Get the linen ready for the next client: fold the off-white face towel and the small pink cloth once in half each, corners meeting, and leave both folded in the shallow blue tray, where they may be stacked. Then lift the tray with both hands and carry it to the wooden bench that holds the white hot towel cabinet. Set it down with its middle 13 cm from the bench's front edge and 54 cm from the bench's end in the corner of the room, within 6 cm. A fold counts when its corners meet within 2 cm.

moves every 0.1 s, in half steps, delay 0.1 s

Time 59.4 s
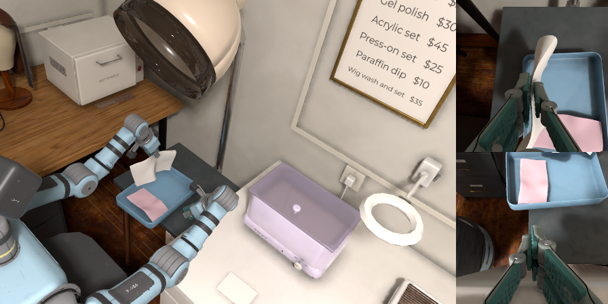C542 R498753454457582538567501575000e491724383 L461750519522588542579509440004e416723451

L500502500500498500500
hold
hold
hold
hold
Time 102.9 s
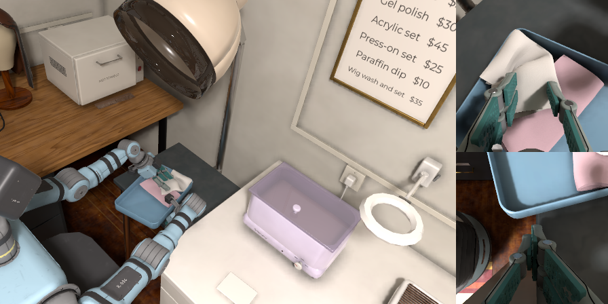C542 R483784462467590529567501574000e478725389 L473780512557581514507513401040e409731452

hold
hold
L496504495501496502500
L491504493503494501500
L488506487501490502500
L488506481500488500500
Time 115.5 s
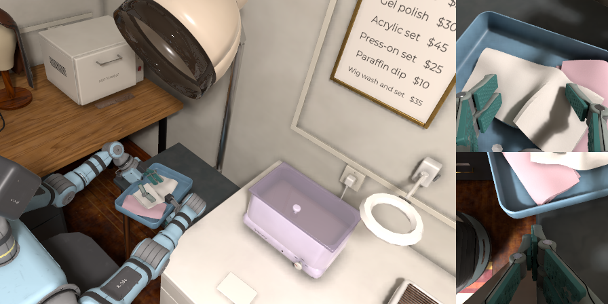C542 R483784462467590529567501574000e478725389 L464783503566575494493498400088e398739453

L505506502501506497507
L508508503500506496500
L508508503500506496512
L508506503500506496500
L504504500499506498506
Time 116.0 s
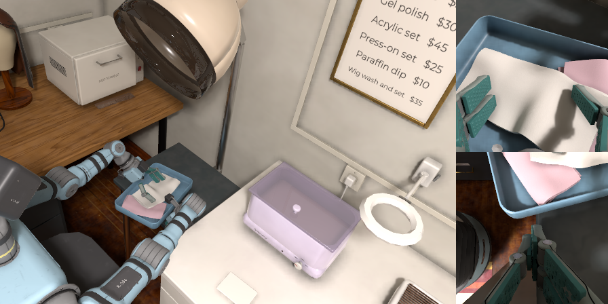C542 R483784462467590529567501574000e478725389 L465784505568573490488498401102e400733455

Le512442523
L500502494
hold
hold
hold
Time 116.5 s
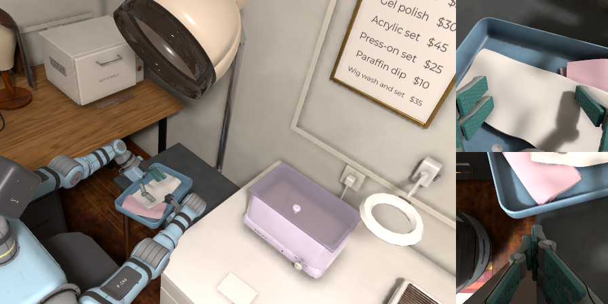C542 R483784462467590529567501574000e478725389 L466784506569572489486498401108e403723459

hold
L499498492e487512501
L499492492e482524499
L499482492
L499470492502498499500
L500458494
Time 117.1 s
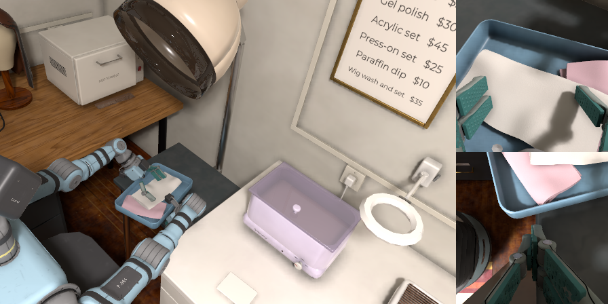C542 R483784462467590529567501574000e478725389 L466782506568572489486498401109e402728458

L498452496500496500494
L493458499498490501500
L488472498496480502485
L483486501497472503500
L479494502498466505489
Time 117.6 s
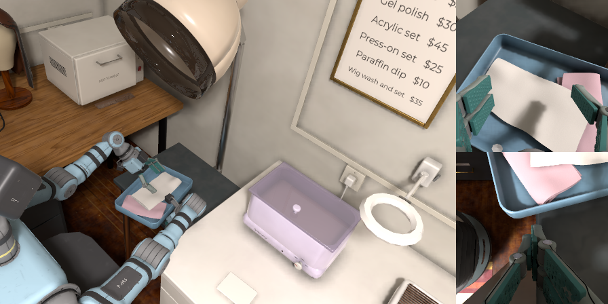C542 R483784462467590529567501574000e478725389 L465772507568573496495499400096e398735455

L479498502496464506500
L479500502495464504490
L477500503496462506500
L477500503498462505489
L478500505498462505500
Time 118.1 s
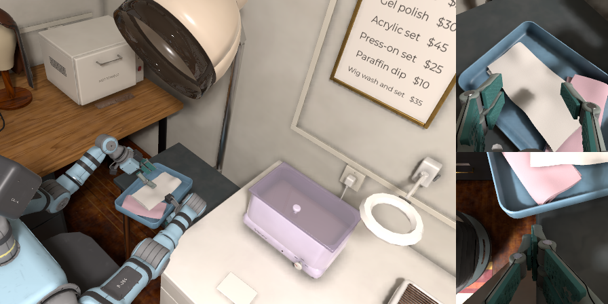C542 R483784462467590529567501574000e478725389 L459771508562577516529497404077e392745450

L480498504496464506489
L480498504496464506500
L477500503498462505490
L477500503499462507500
L478498505497462508490
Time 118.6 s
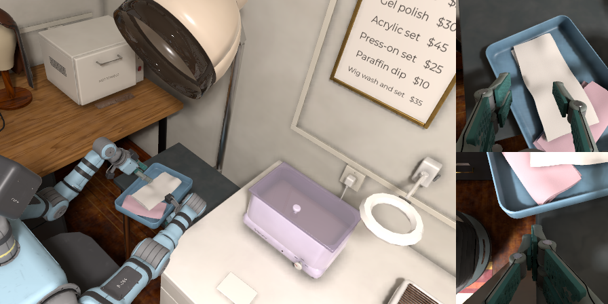C542 R483784462467590529567501574000e478725389 L452770510550580534560496420050e392749446

L478498505497460508500
L478500505499462507492
L481500501498466505500
L484502502498470505500
L489504500500480504500
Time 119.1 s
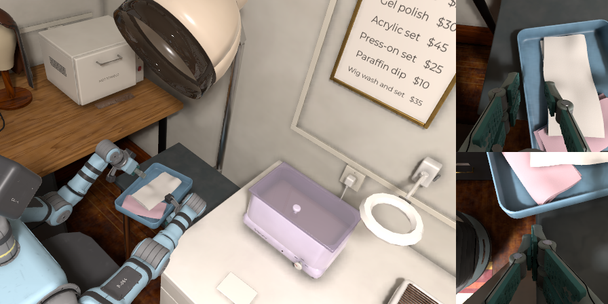C542 R483784462467590529567501574000e478725389 L446770512532583546583499444033e396750443

L496506500501490502500
hold
L501502497500498500500
hold
hold
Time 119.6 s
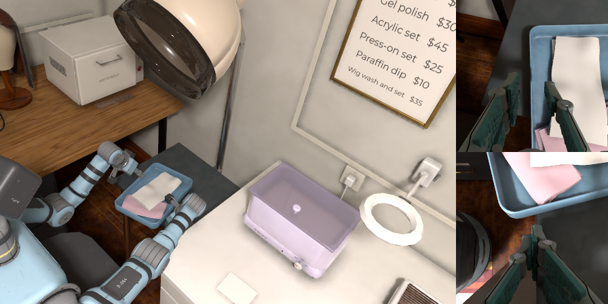C542 R483784462467590529567501574000e478725389 L444771513526584548588500453033e398750442

R498500494 L501512497
R496500495 L501524497
R494502496 L502536499
R494502496 L501544497
L501544497
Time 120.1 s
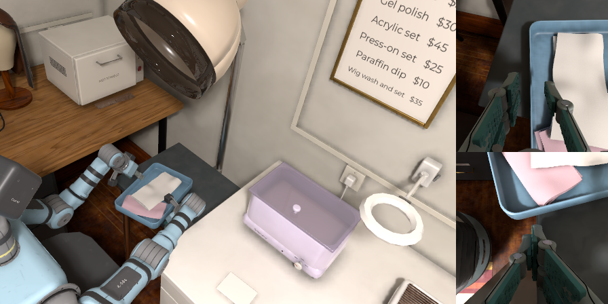C542 R482784462467590529567501574000e478726389 L444775513526584548588500453033e397751441

R495500493 L501538497
L501528497
L501518497
R500502496 L501508497
hold
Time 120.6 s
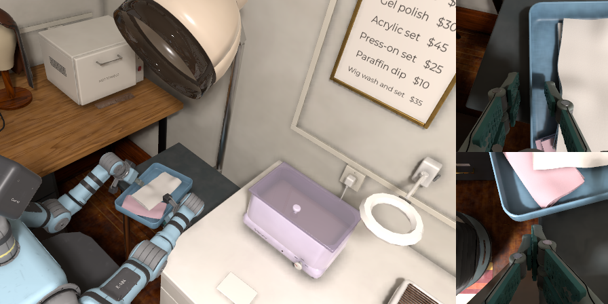C542 R481784462467590529567501574000e477727389 L444783513526584548588500453033e395754439

hold
L501502497500500500466
hold
hold
L502500499
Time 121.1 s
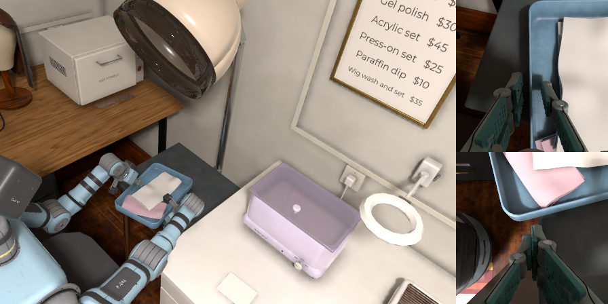C542 R481784462467590529567501574000e477727389 L444784512526584548588500453016e395754439

hold
hold
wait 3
R497500497
R493500499
R489500500
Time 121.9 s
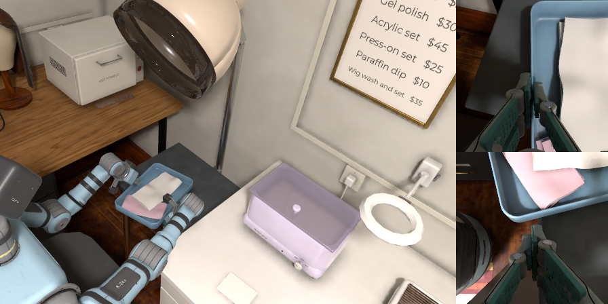C542 R481784462467590529567501574000e477727389 L444784513526584548588500453002e395754439

R487500501
R489500500
R492500497
R496500495
hold
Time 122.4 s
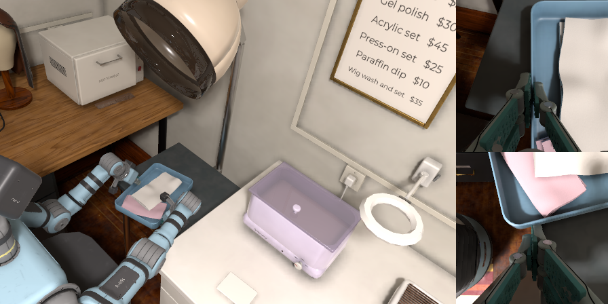C542 R479784463467590529567501574000e476726390 L444784513526584548588500453002e395754439

hold
R497498497 L501498497
R495494498503500503500 L501492497
R494488500504500505500 L499486498
R494482500507500506500 L498480496
R494474500508498508500 L497472497
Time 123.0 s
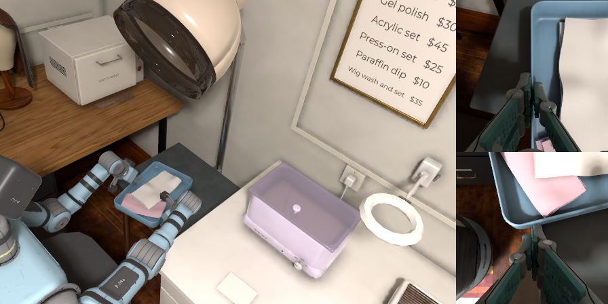C542 R478782463466589530567501574000e475727389 L443782513525584548588500453002e395753439

R492470501509498511500 L495466498500498500500
R491466504512498513500 L494462500
R489464505512498513500 L492460501500498500500
R485460506512498514500 L487454501500496500500
R484456509513498516500 L486450502
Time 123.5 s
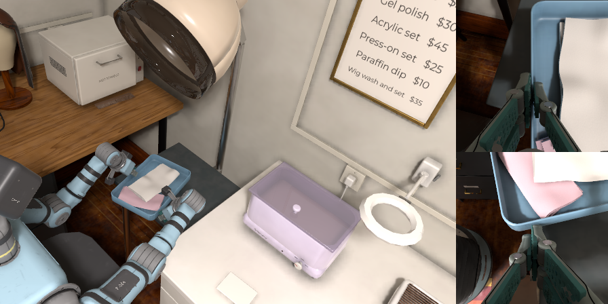C542 R476773465457582537566500575000e476730388 L441772514525584549589501454002e395751442

R484454509513498516500 L486450502499496498500
R482454509513498516500 L486448503499496498500
R480454510513498516500 L484448504500496500500
R481454512513498516500 L482446503500496500500
R481454512513498516500 L482448503499494498500
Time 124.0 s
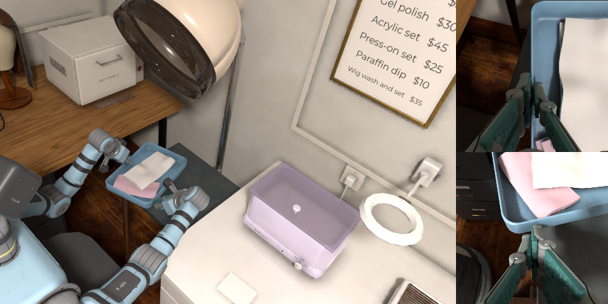C542 R472761468446571545564500576000e477730387 L436758516523583550590501457002e393747448

R479454513513498516500 L482450503499494498500
R479458511513498516500 L484452502502494499500
R480460510511498515500 L486454502
R482464509510498513500 L488460503499496498500
R485468511509498511500 L488464503499496498500
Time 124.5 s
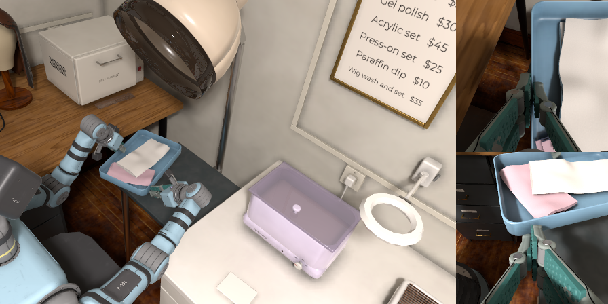C542 R468749471437558551563501578000e478728388 L430745518522583552592501460002e392741453

R486474508508498510500 L489468500
R487478505506498508500 L493474499500496500500
R489484505505498507500 L497482499
R493492503504500505500 L501490497
hold
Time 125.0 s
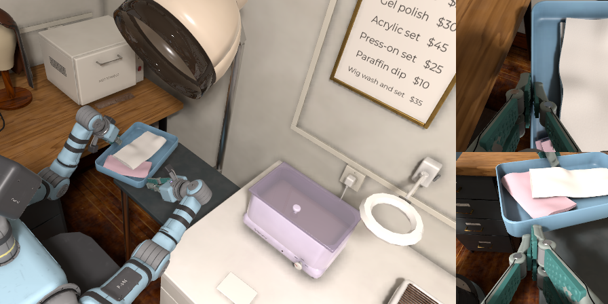C542 R465743473432551553562500579000e478726389 L427739519521583553592501462002e391736457

R496500500 L505498496
hold
hold
R496502502501500502500 L502500495499498498500
R494502502 L498500496
R492502506503502503500 L493500499499496498500
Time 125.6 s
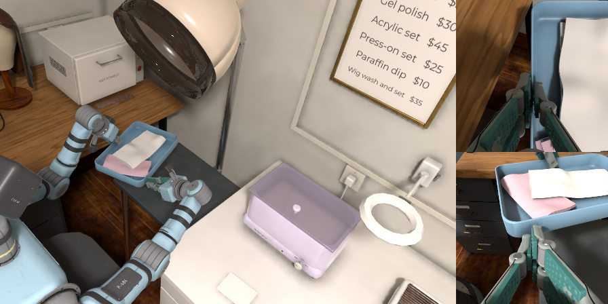C542 R465743474432550554562501578000e478727388 L426738519520582553593501463002e391736457

R489502511504502505500 L489498500499494498500
R486502514505502507500 L484498502499492498500
R483504516506504508500 L482500503499492498500
R482504518508506508500 L478500505500490500500
R482504518508504508500 L476500505500490500500
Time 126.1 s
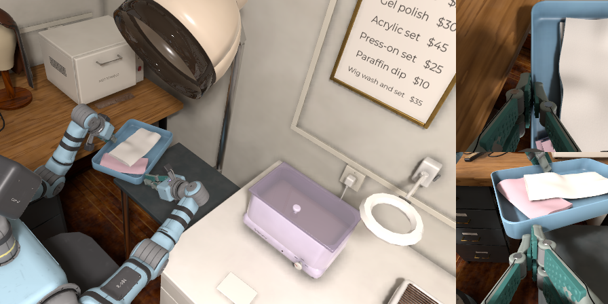C542 R462743477430545556563501577000e478726389 L422738520518582554594500467002e388736458

R482506518508504508500 L478502505499490498500
R485506517508504508500 L481504506499490498500
R485508515505504507500 L481506506498490501500
R486512512504504505500 L482508503498492501500
R489514509 L484512502498492501500
